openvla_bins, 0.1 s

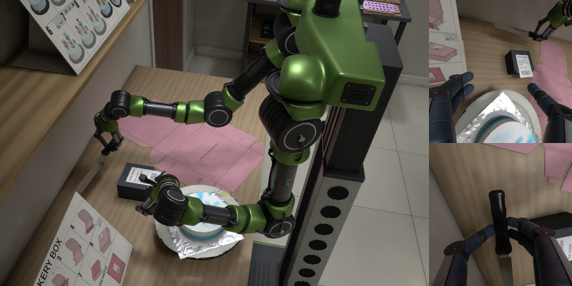R -409 10 1609, -5 73 68, 95 25 -19, 17, tips 0 -17 144, 12 17 146, -12 18 146. L -201 159 1283, -51 22 83, 39 -80 45, 92, tips 0 56 145, 12 -53 147, -12 -53 147. Base. Camera 1221, 5 -74 -68

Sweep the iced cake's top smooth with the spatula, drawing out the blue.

136 117 120 128 133 132 5 128 128 128 128 128 128 128 128 128 128 128 128 128 128 128 186 128 128 128 128 128 128 128 128 128 128 128 128
